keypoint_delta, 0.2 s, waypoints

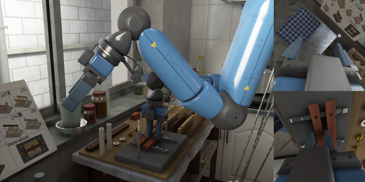R 72 418 938, 0 100 0, -88 0 47, 27. L -149 161 569, -64 76 -7, -11 0 99, 94. Base. Camera 496, 0 24 97, 100 -1 0

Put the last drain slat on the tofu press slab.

R498475514501501501501501501 L500499500 B500500500
